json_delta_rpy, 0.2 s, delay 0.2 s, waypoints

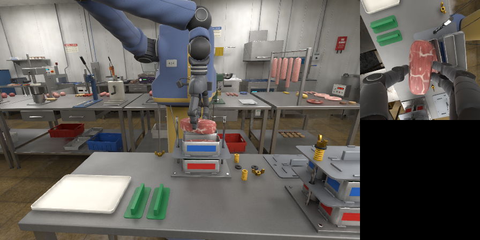R 586 130 258, 0 -1 -100, -97 25 -1, 50, tips 0 -36 176, 15 36 178, -15 36 178. Base. Camera 1257 168 485, -94 -15 -31, -15 99 -2

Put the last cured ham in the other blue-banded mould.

{"arm": {"position": {"x": -97.9, "y": 2.9, "z": -14.9}, "rotation": {"roll": 0.5, "pitch": 0.0, "yaw": 14.8}, "grip": 0.23, "thumb": {"thumb_x": 0.0, "thumb_y": 21.2, "thumb_z": -6.2}, "index": {"index_x": 0.0, "index_y": -16.7, "index_z": -4.0}, "middle": {"middle_x": 0.0, "middle_y": -17.0, "middle_z": -4.0}}, "base": {"forward": 0.1, "left": 0.1, "turn_left": 0.0}}
